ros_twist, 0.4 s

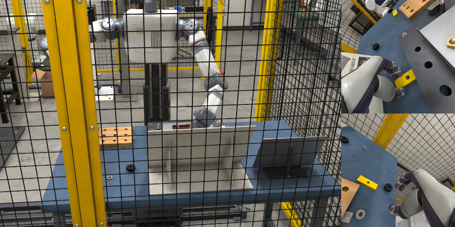R 526 -290 121, 26 1 -97, 97 3 26, 43, tips 15 18 124, 24 75 125, 6 76 126, -10 40 66, -21 39 60. L 602 224 15, 0 0 -100, -28 96 0, 22, tips 15 -28 124, 24 -65 125, 5 -65 125, -10 -40 60, -21 -40 55. Base. Camera 2083 357 910, -90 -11 -42, -12 99 0

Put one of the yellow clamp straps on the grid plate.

right_twist: {linear: {x: 0.000, y: 0.000, z: 0.000}, angular: {x: 0.00, y: 0.00, z: 0.00}}
right_gripper: {position: 0.043}
right_thumb: {thumb_x: 0.000, thumb_y: 0.000, thumb_z: 0.000}
right_index: {index_x: 0.000, index_y: 0.000, index_z: 0.000}
right_middle: {middle_x: 0.000, middle_y: 0.000, middle_z: 0.000}
right_ring: {ring_x: 0.000, ring_y: 0.000, ring_z: 0.000}
right_little: {little_x: 0.000, little_y: 0.000, little_z: 0.000}
left_twist: {linear: {x: 0.057, y: 0.013, z: 0.016}, angular: {x: 0.00, y: 0.00, z: 0.00}}
left_gripper: {position: 0.007}
left_thumb: {thumb_x: 0.000, thumb_y: 0.000, thumb_z: 0.000}
left_index: {index_x: 0.000, index_y: 0.000, index_z: 0.000}
left_middle: {middle_x: 0.000, middle_y: 0.000, middle_z: 0.000}
left_ring: {ring_x: 0.000, ring_y: -0.001, ring_z: -0.003}
left_little: {little_x: 0.000, little_y: -0.002, little_z: -0.003}
cmd_vel: {linear: {x: 0.000, y: 0.000}, angular: {z: 0.000}}
